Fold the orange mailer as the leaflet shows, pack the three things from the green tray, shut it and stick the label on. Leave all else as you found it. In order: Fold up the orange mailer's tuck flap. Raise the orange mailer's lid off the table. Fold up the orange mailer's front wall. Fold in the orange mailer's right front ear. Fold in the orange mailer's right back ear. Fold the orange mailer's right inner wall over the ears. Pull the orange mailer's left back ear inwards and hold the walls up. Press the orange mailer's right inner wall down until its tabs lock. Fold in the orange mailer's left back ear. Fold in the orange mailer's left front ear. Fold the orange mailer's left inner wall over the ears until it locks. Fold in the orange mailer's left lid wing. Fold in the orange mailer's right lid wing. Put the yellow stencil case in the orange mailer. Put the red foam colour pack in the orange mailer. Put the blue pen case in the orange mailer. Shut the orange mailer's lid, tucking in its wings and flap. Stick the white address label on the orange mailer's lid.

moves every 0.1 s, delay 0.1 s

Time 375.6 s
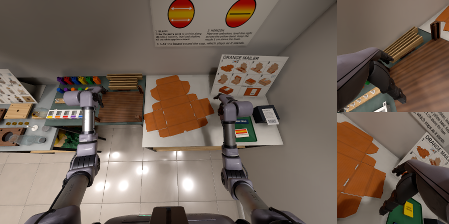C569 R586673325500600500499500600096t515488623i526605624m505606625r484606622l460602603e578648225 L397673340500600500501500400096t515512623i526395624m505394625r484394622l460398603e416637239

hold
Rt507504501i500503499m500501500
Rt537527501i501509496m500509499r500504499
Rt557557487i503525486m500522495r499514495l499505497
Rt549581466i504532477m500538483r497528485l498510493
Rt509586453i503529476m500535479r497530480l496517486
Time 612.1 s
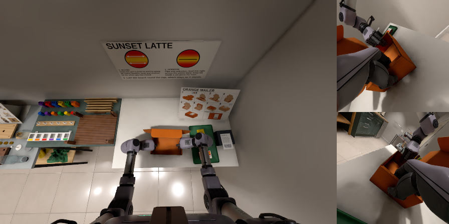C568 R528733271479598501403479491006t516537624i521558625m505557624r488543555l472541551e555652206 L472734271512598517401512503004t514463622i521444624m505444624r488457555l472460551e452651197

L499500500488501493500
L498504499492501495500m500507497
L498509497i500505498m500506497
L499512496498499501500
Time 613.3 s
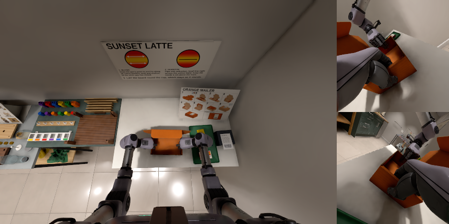C568 R528734271479598501403479491006t516536624i521558625m505557624r488543555l472541551e556652206 L472733270520598502402520502005t513464623i521444624m505444623r488456555l472460551e448652204

R499508496497503500500t500507498i500497499r500500501 L500507496t503488496i500503499m500504498
R499505496497506500500t500502500i500499500 L499504497t501496499i500501500m500501500r500500501
R499503497497507500500t500499500i500501500m500501500 L499501498t500501500i500499500m500499500r500500501
R499501498497506500500 L499498500r500500499
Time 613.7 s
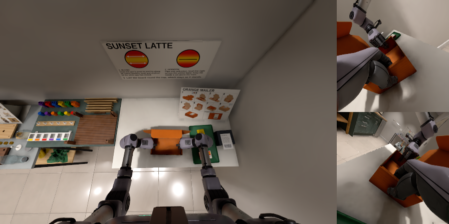C568 R528733270479598501402480496007t515535624i521558625m505557624r488544555l472541551e556652204 L472733270520598501402520502007t513465623i521443624m505443624r488456556l472460551e448652204

R499501499498504501500i500502500m500501500 Lt500501500m500500499r500500499
Rt501500499m500502500r500500499 L499496501500500499500t500501500i500499500m500499500
Rt501498499i500503500m500504500 L497480500500499497500t500503500i500497500m500497500
R500501500t501497500i500504500 L492465500500497494500t500504500i500496500m500496500
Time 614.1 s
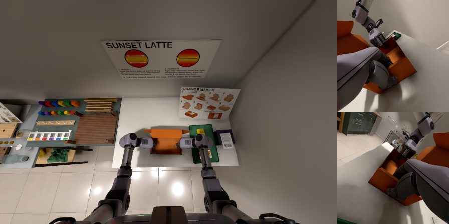C569 R526734270479598501402479501011t515533624i522560625m505559624r488544555l472541551e554652203 L470732270522598500402522501010t512467624i521442624m505441624r488456555l472460551e445653203

R500499499t500497500 L485467499500493490500t500503500i500496500m500497499
R500494500t500499500 L480476499501490487500
R500477500500502501500r500499500 L477485499501489486500i500501499
R503461500500505503500i500496499 L476489501501488486500m500506498
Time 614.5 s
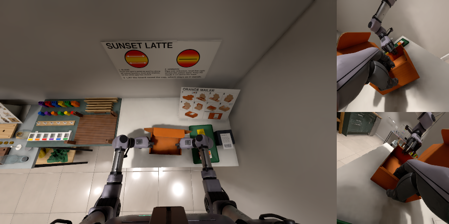C569 R527730270478598500402478501022t516531623i522568626m505568626r488544555l472541551e555652201 L466718270536593504407536490023t512470623i522433625m505431626r488456555l472460551e432650196

R503464498500508506500m500492497 L476491504502488487500i499507498m500510496
R502475497501512509500i499490498m500488496 L474491507503487488500i499509498m500513495
R501485496501514511500i499486497m500484495 L470491513504486489500i499512497m500517493
R501493495501514511500i498482497m500481494 L468493519504486489500i499516496m500523491
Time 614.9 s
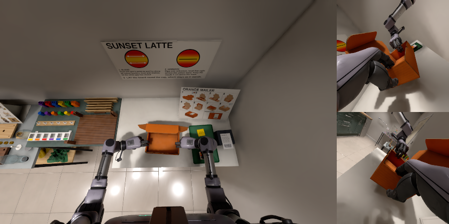C569 R526717270469595504406469512029t516531623i523575626m505574627r488543555l472541551e558651193 L460714272550585512417552478030t512470623i523428626m505423628r488456555l472460551e422647194

R502498495501513511500i498478496m500478492r500501500 L465494525505486490500i498520495m500530489
R500502494501513511500i498473495m500475490 L462494528506485492500i498524494m500535486
R491508491501512510500i497467494m500471489 L466496520504488495500i498526493m500540483
R503500500500497499500t499491501i497471495m500477490r500498504l500498503 L502501496499502501500i498528492m500543481
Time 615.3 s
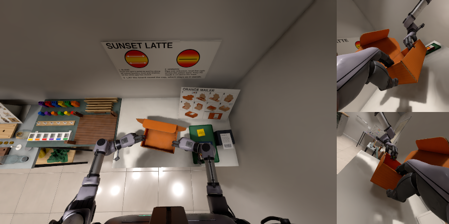C569 R519714270457589513416455531035t516531623i524584626m505579628r488544555l472541551e557649186 L453711280560576526431565470035t512470623i523426626m505415630r488456555l472460551e415645198

R515496501i497471494m500477489r500499505l500499504 Li498525492m500543479
Rt499492501i498478494r500497507l500499504 Li499518493m500535480
R508502496500500502500i498482495m500484490r500498507l500499505 Li499513494m500530481
Rt500498500i498482496 Li499511495
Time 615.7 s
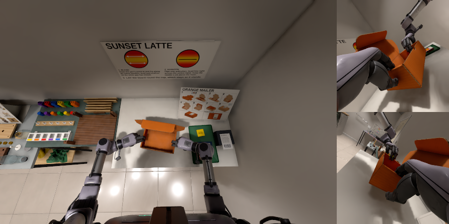C569 R514711269459590512415457529034t515522624i523571625m505572626r489541562l473539555e551647186 L453708278561576522429565472016t512470624i521444622m505435625r488456555l472460551e413643197

Ri499483496m500484491l500499504
Rr500500501 Li499509496
Ri499484496r500500501 Lt501499500i499508497
R518509497501498501500 L496508497501495502500i499507497
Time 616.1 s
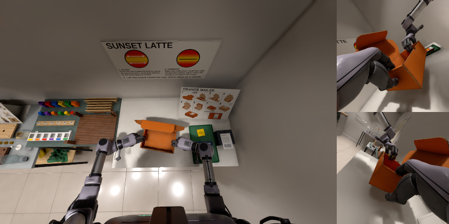C569 R517714271458590512415457529036t515521624i523571625m505573625r489540565l473538559e555649187 L457711279561576523429565472015t512470624i521444622m505436625r488456555l472460551e417646198

R530523497502494502500i499484497 L508519488501492503500i500506497
R540532496503491503500 L518526481501490503500i500505498
R542532497503491503500 L520527480502489503500i500503498
R537528498502493503500i499484497m500484492 L516524482502490503500i500502499
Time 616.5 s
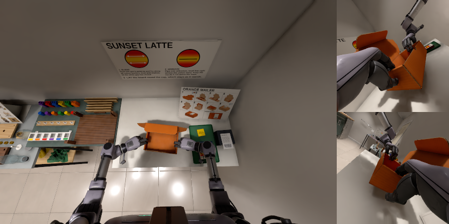C569 R526723270455589510413454520036t515521624i523572625m505573625r489540566l473538560e567651196 L465719273557577529431564466015t513470624i521444622m505436625r488456555l472460551e426648190

R532523498501494502500 L510520485501492503500t501499499i500501499
R523517499501496501500i499485497 L502515492501494502500
R515513500m500484493 L494512497i500501500
R512510499i499486498 L490509500i500499500
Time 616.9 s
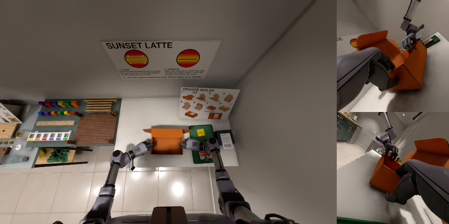C569 R533732270453588508413452514036t515521624i523572625m505572625r489540566l473538560e571651204 L472726269553577535432563462016t513470623i521443622m505436625r488456555l472460551e432648187

R511508499 L490507500i500499501
L490505500i500498501
R511503499 Lt500498500i500498501
hold
